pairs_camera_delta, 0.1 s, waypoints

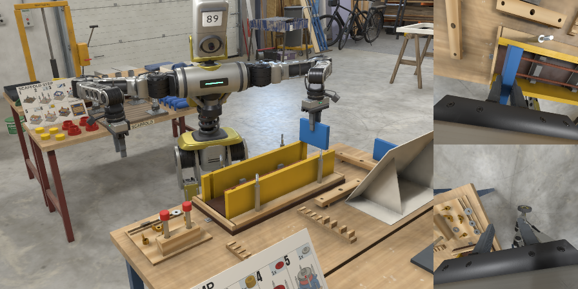R -353 25 1468, 6 92 38, -52 -30 80, 50. L 396 -71 1618, 5 92 38, -82 26 -52, 18. Base. Camera 1604, -5 -92 -39

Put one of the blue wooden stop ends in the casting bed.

R: position x=+0 y=+0 z=+0 rotation rx=+0.1 ry=+0.4 rz=+0.3 | L: position x=+0 y=+4 z=+2 grip=-18 | base forward=+0 left=+0 turn_left=+0.0
